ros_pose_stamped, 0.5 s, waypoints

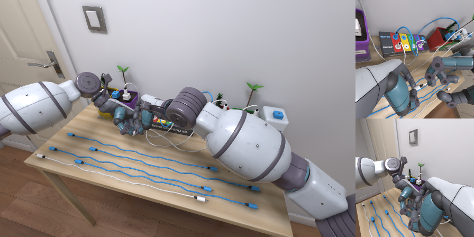R 726 222 175, -15 56 -82, 87 46 15, 13, tips 24 35 133, 26 82 135, 8 54 92. L 725 241 108, -64 -62 -45, -72 30 63, 0, tips 23 -44 132, 27 -70 136, 9 -55 79. Base. Camera 334 -27 578, 74 18 -65, 25 -97 2
right_pose: {position: {x: 0.7265, y: 0.2219, z: 0.1746}, orientation: {x: -0.473, y: -0.828, z: -0.215, w: 0.213}}
right_gripper: {position: 0.0127}
right_thumb: {thumb_x: 0.0243, thumb_y: 0.0346, thumb_z: 0.1334}
right_index: {index_x: 0.0260, index_y: 0.0815, index_z: 0.1351}
right_middle: {middle_x: 0.0080, middle_y: 0.0540, middle_z: 0.0924}
left_pose: {position: {x: 0.7250, y: 0.2405, z: 0.1079}, orientation: {x: 0.593, y: -0.611, z: -0.003, w: 0.524}}
left_gripper: {position: 0.0000}
left_thumb: {thumb_x: 0.0233, thumb_y: -0.0437, thumb_z: 0.1325}
left_index: {index_x: 0.0271, index_y: -0.0696, index_z: 0.1358}
left_middle: {middle_x: 0.0087, middle_y: -0.0549, middle_z: 0.0790}
base: {forward: 0.0000, left: 0.0000, turn_left: 0.000}

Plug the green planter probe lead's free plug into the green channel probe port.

right_pose: {position: {x: 0.7319, y: 0.2270, z: 0.1267}, orientation: {x: -0.473, y: -0.828, z: -0.215, w: 0.212}}
right_gripper: {position: 0.0129}
right_thumb: {thumb_x: 0.0242, thumb_y: 0.0352, thumb_z: 0.1332}
right_index: {index_x: 0.0254, index_y: 0.0817, index_z: 0.1351}
right_middle: {middle_x: 0.0079, middle_y: 0.0540, middle_z: 0.0925}
left_pose: {position: {x: 0.7247, y: 0.2408, z: 0.1085}, orientation: {x: 0.591, y: -0.608, z: -0.004, w: 0.529}}
left_thumb: {thumb_x: 0.0260, thumb_y: -0.0590, thumb_z: 0.1252}
left_index: {index_x: 0.0301, index_y: -0.0548, index_z: 0.1266}
left_middle: {middle_x: 0.0087, middle_y: -0.0549, middle_z: 0.0788}
base: {forward: 0.0000, left: 0.0002, turn_left: 0.000}
